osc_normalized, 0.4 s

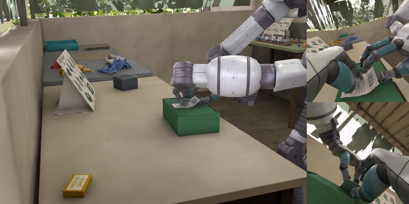R 686 3 901, 91 -12 -40, 40 -6 92, 27, tips 21 33 153, 30 80 155, 6 80 154. L 732 3 886, -33 -34 -88, -8 94 -33, 0, tips 20 -54 152, 30 -64 155, 6 -61 152. Base. Camera 1290 1265 1285, -30 -91 -28, -95 32 -3

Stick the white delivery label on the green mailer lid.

[-0.041, 0.008, 0.000, 0.000, 0.000, 0.000, 0.55, 0.003, 0.006, -0.004, 0.000, 0.000, 0.000, 0.000, -0.010, 0.000, 0.003, 0.000, 0.001, 0.000, 0.000, 0.000, 1.00, 0.000, 0.000, 0.000, 0.000, 0.000, 0.000, 0.003, -0.006, 0.000, 0.000, 0.000, 0.000]
